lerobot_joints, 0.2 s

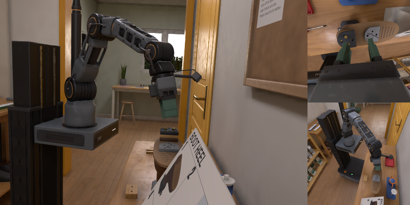R joints 33 27 86 1 50 -53, 525 -304 253, 26 -15 -95, 29 -93 22, 46. Torso joints 505. Base. Camera 637 -1035 390, -21 97 -14, 97 22 5
{"j1.pos": 33.5, "j2.pos": 27.3, "j3.pos": 85.8, "j4.pos": 1.1, "j5.pos": 49.7, "j6.pos": -52.6, "grip.pos": 49, "t1.pos": 505.4, "forward.pos": 0.0, "left.pos": 0.0, "turn_left.pos": 0.0}

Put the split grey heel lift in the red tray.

{"j1.pos": 33.5, "j2.pos": 29.7, "j3.pos": 82.1, "j4.pos": -5.5, "j5.pos": 49.9, "j6.pos": -67.7, "grip.pos": 77, "t1.pos": 505.4, "forward.pos": 0.1, "left.pos": 0.0, "turn_left.pos": 0.0}
